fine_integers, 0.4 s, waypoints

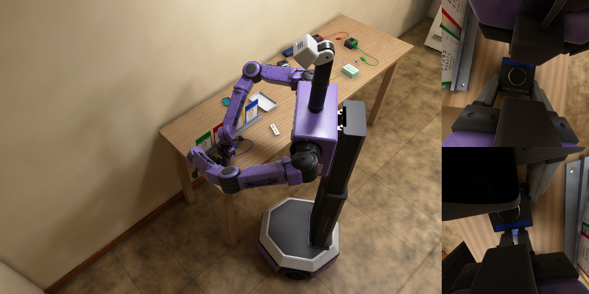R 454 -30 23, 5 6 -100, 77 -64 0, 15. L 498 24 32, -32 -39 -86, -77 64 0, 65. Base. Camera 150 1069 1523, 18 -61 -77, -98 -20 -7
45371,-2975,2252,-28098,-13181,-1115,1490,49782,2382,3200,11286,-23972,3037,6469,0,0,0

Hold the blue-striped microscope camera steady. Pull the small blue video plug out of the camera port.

44555,-3962,2452,-28084,-13200,-1199,5,49937,2618,3000,11364,-23964,3072,5455,-82,-1,3
